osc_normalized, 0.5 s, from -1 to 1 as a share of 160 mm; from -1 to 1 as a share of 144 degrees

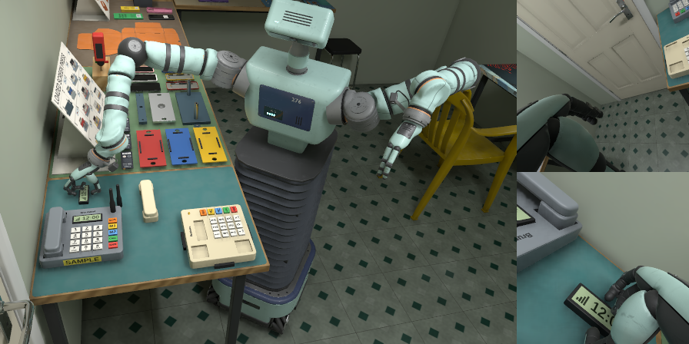R 576 -451 2, 14 11 -98, 61 -79 0, 24, tips 13 14 91, 13 65 92, 5 37 62. L 378 359 313, 0 0 -100, -98 19 0, 81, tips 13 10 103, 18 -89 104, 3 -90 105. Base. Camera 1342 328 933, -75 -24 -61, -38 92 11

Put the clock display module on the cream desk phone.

[0.002, 0.000, -0.008, 0.000, 0.000, 0.000, 0.58, 0.009, 0.029, 0.001, 0.007, -0.029, 0.002, 0.000, 0.000, 0.000, -0.002, 0.000, 0.001, 0.000, 0.000, 0.000, -1.00, 0.000, 0.000, 0.000, 0.000, 0.000, 0.000, 0.000, 0.000, 0.000, 0.000, 0.000, 0.000]
